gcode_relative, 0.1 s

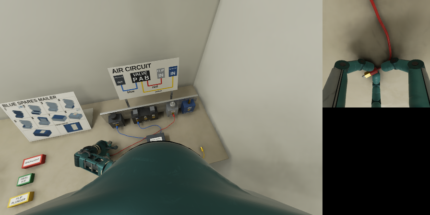R 297 367 797, 8 5 -100, -90 44 -5, 17, tips 0 -15 136, 18 11 132, -13 7 136. Base. Camera 97 -3 1673, 53 0 -85, -1 -100 0

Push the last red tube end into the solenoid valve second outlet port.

G91 G1 X0.0 Y0.0 Z0.0 A0.0 B0.0 C0.0 S1.5
